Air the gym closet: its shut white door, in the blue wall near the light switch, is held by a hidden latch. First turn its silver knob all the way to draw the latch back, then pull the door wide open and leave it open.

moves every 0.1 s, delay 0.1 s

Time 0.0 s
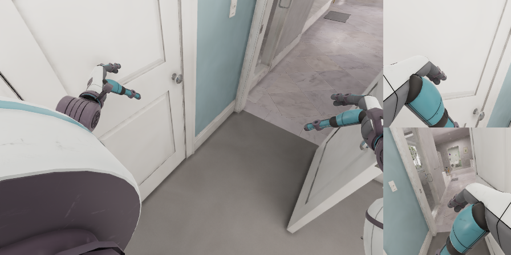C548 R595596354464564568575477562119t521486652i530630654m506630655e592641210 L434600397547554570560538430119t521513652i530370654m506370654e394646250

hold
L504503505500500503500t500497501i500503501m500504500
L510507512501500508500t500493501i500507501m500507500
L521512522501500515500t500490501i500510501m500510500
L530517530501500522500t500489500i500510500m500511500
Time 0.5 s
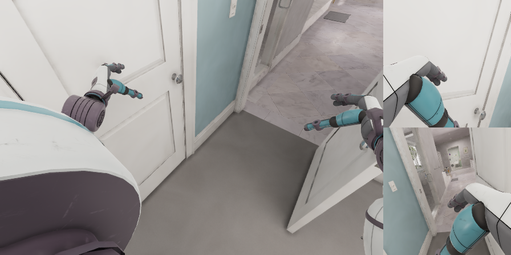C548 R595596354464564568575477562119t521486652i530630654m506630655e592641210 L437602400543557570557543430112t522508653i530376655m506375654e394647253

L536520534501499525500t500490500i500510500m500511500e511505542
L538521535502499526500t500497500i500501500m500501500
L539521534502500526500t500486501i500508501m500505500
L540520533501500526500t500497500i500501500m500503500
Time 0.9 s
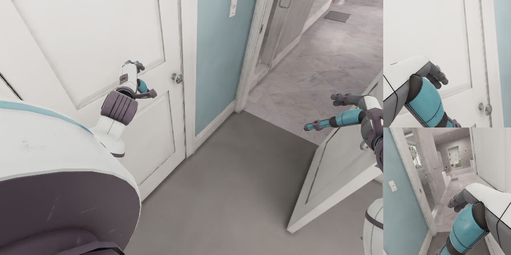C548 R595596353464564568575477562119t521486652i530630654m506630655e592641210 L452612415517568572537563432091t522496654i530386655m506385654e401649272

L540521533501500525500t500498500i500502500m500505500e517500541
L540522534501500525500t500502499i500497499m500501500e516498540
L539523534501500525500t500490500i500505500m500503500e517497539
L538523534502500525500t500501500i500499500m500501500e520496539
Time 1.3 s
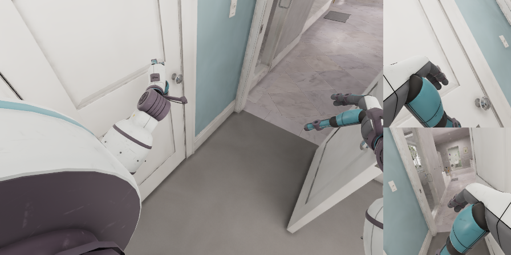C548 R595596354464564568575477562119t521486652i530630654m506630655e592641210 L466620427495569572515572432085t522493653i530387655m506389654e407650285

L537524535502501526500t500502500i500499500
L536524536501501527500t500506500i500500499m500499500
L534525537501500527500
L531526539501500528500i500501500e521489538
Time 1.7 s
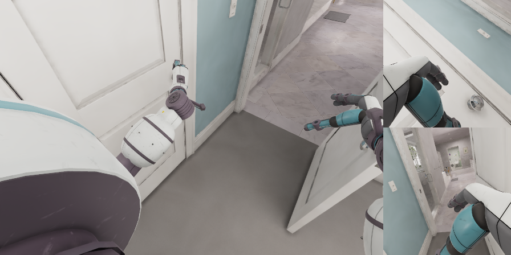C548 R595596354464564568575477562119t521486652i530630654m506630655e592641210 L480629442470561574487574434084t521494653i530389655m506390654e416648301

L527527540501500529500e518486538
L521526542501500529500
L514525536501501526500
L508519528501501520500
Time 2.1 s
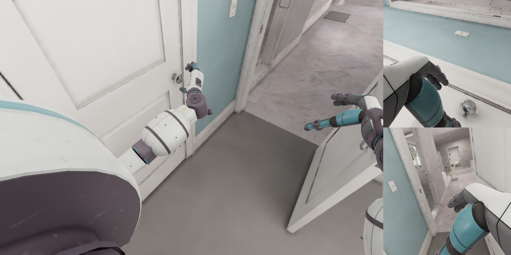C548 R595596354464564568575477562119t521486652i530630654m506630655e592641210 L490640460446539575456562435085t521495654i530389655m506389654e427642319

L503511516500501512500
L500504507
hold
hold
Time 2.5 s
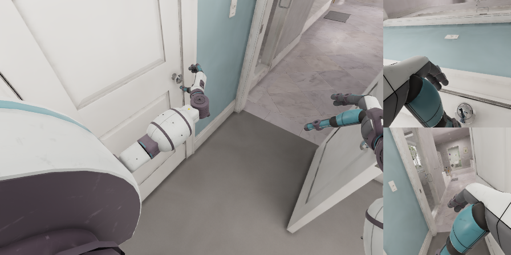C548 R595596354464564568575477562119t521486652i530630654m506630655e592641210 L490642464443533575449557436085t521495654i530389655m506389654e429640323

hold
L493507507t500499500i500501500m500502500
L486514514t500496500i500504500m500505500
L479519520
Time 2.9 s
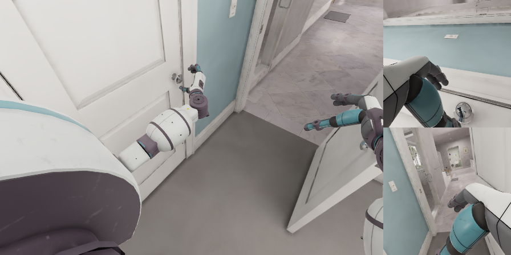C548 R595596354464564568575477562119t521486652i530630654m506630655e592641210 L489644466443533575449557436084t521494654i530390655m506390654e428640323

L478520522t500496500i500504500m500505500
L479516522t500497500i500504500m500505500
L484511519t500497500i500504500m500505500
L489506514t500497500i500505500m500505500
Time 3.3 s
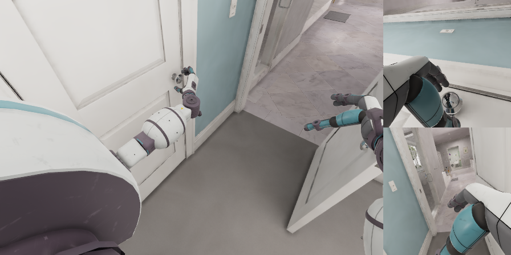C548 R595596354464564568575477562119t521486652i530630654m506630655e592641210 L480651474443533575449557436073t522490654i530395655m506397655e427638325

L493504509t500497500i500505500m500505500
L496502505t500496500i500505500m500505500
Lt500496500i500505500m500505500
Lt500496500i501500500m500505500
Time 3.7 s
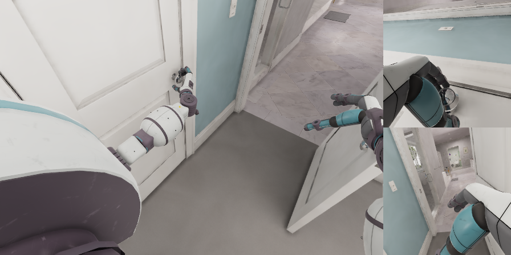C548 R595596354464564568575477562119t521486652i530630654m506630655e592641210 L478653478443534575449557436064t522486654i530400655m506403655e427636327

Lt500496500i500499500m500505500
Lt500496500m499500500
Lt500496500m500499500
Lt500495500
hold
Lt500496500
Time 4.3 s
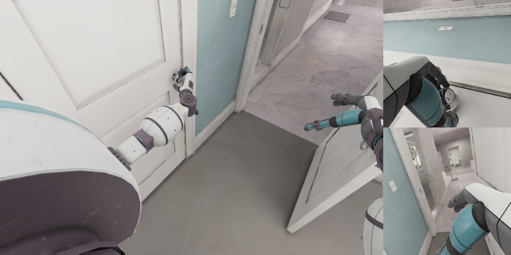C548 R595596354464564568575477562119t521486652i530630654m506630655e592641210 L478653478443534575449557436057t522479654i530400655m506404655e427636327

Lt500496500
Lt499496500
Lt499496500
Lt500496500
Lt500496499i500504500m500503499
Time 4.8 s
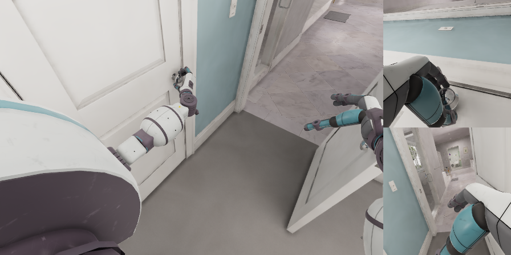C548 R595596354464564568575477562119t521486652i530630654m506630655e592641210 L478653478443534575449557436051t521473654i530400655m506404655e427636327

Lt501485496i500511498m500507498
Lt502475493i500518497m500510497
Lt502473492i500519497m500510497
Lt502472492i500519497m500510498
hold
Lm501508498
hold
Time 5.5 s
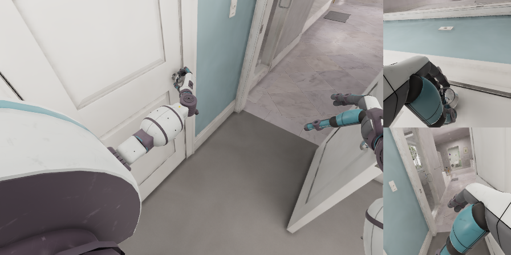C548 R595596354464564568575477562119t521486652i530630654m506630655e592641210 L477653478443534575449557436045t522471653i530402654m505409654e427636327

hold
L501500499506500496500e501500500
L501500499512500491500
L501500499516500488500
L501499498517501488500
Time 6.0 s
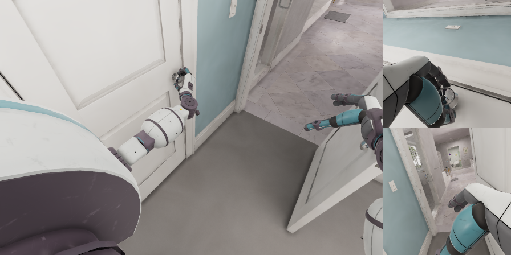C548 R595596354464564568575477562119t521486652i530630654m506630655e592641210 L478653478446530579456570443045t519471652i531402654m506408654e429637327

L501499498518501488500
L500499498518500487500t506473493i498519497m500509498
L500498498518500487500
L500498498519500487500
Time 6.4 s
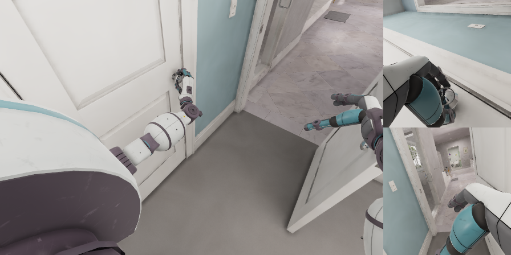C548 R595596354464564568575477562119t521486652i530630654m506630655e592641209 L478654478450523584469585458045t520471652i531402654m506408654e432637328

L500498498519500487500
L500498498519500487500
L499498497518500487500
L499498497517500488500
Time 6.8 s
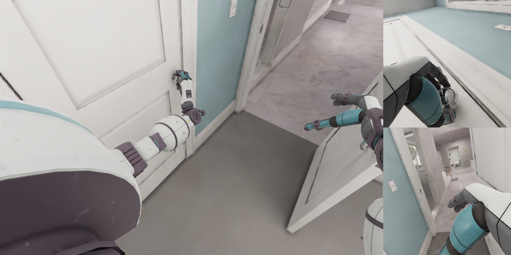C548 R595596354464564568575477562119t521486652i530630654m506630655e592641209 L478654478453511588485597480045t520471653i531403654m506409654e440635332

L499497497512500492500
L499496497507499497500t508473493
hold
hold
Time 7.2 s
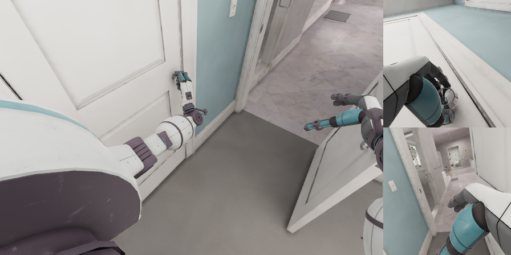C548 R595597354464564567575477562119t521486652i530630654m506630655e592641209 L478654478454506589494599490045t518471652i532403655m506408655e448633335

hold
L501496494503500499500t511473493
L506496489503502499500
L514496481503504500500
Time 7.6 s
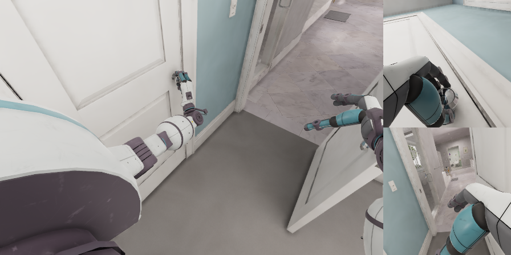C548 R595597354464564568575477562119t521486652i530630654m506630655e592641209 L478654478454507589494599490045t518471652i532403655m506408655e449633335

L524496471502506500500t506473493
L535496459500507502500
L540496452497509504500
L538496450495510507500
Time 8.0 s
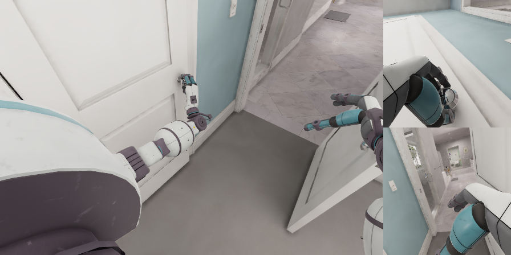C548 R595597354464564567575477562119t521486652i530630654m506630655e592641209 L489654468462509592491599487045t518471652i532403655m506408655e442638329

L535496451493510509500
L532496451492510511500
L531496450492510512500
L531497447493511512500
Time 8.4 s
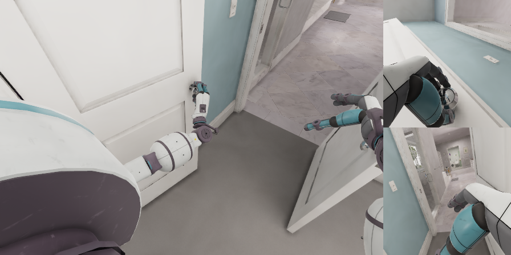C548 R595596354464564568575477562119t521486652i530630654m506630655e592641209 L505654446474517595474593476045t518471652i531403655m506409655e426644314

L530497445493511512500
L528497445494511512500
L526498446494510512500
L524498446494510513500
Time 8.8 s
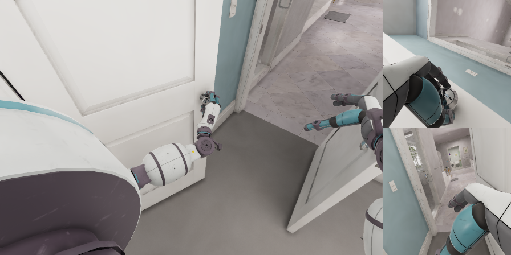C548 R595596354464564568575477562119t521486652i530630654m506630655e592641210 L516653427484523596456585472045t517471652i531404654m505409654e417646307

L522499445494511513500
L521499444495511513500
L519499443496511513500
L517500442497511511500
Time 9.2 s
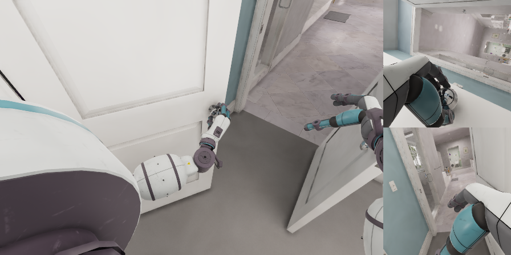C548 R595596354464564568575477562119t521486652i530630654m506630655e593641210 L524653405493530595438573473045t516472652i531404654m505409654e408645299

L514500442498513508500
L510501442500515504500
L506501441501516501500
L502502441501516500500
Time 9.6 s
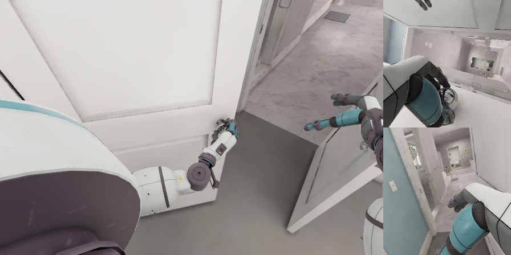C548 R595596354464564568575477562119t521486652i530630654m506630655e592641210 L529653378510532594426566485045t518471652i531403654m505409654e394641292

L498502441500515500500
L495502441501514500500
L493502441501513499500
L490502442501512499500
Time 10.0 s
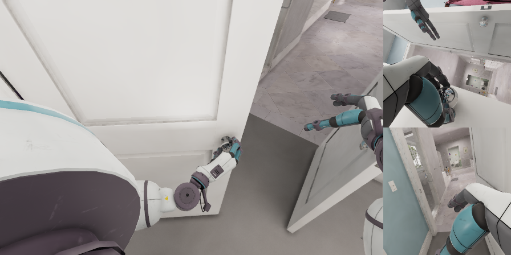C548 R595597354464564568575477562119t521486652i530630654m506630655e592641210 L529653356525532591425566497044t520469652i531400655m505407655e383636288

L487501442501511499500t503477493i499523496
L485501443501511499500
L482501443501511499500
L479502444501511499500t501479494m501511497
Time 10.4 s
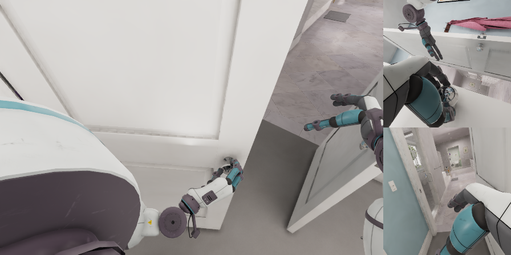C548 R595597354464564568575477562119t521486652i530630654m506630655e591641210 L526653332539532586425566509044t521466652i532398655m505407655e373629284

L477502445500510499500t502478494i497524497m501510497
L475502445500509499500
L473502446500508499500
L473501449500506499500
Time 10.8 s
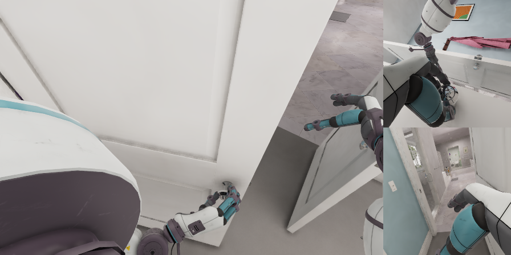C548 R595597354464564568575477562119t521486652i530630654m506630655e591641210 L518653306552532579427566520043t522464652i533396655m506405655e361617284

L474501453500505499500
L476502460500504499500
L479502466500502499500
L483502472
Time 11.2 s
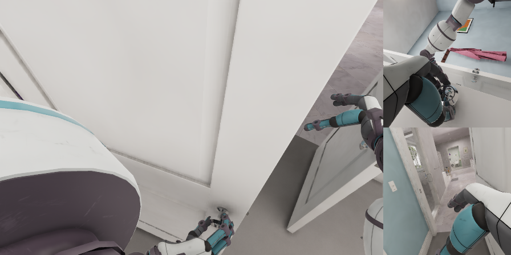C548 R595596354464564568575477562119t521486652i530630654m506630655e592641210 L512653290557532576429566526043t522465652i533397655m506406655e357612283

L486502478500499499500
L488502484500500499500
L491502489
L494502495t504477493i497522497
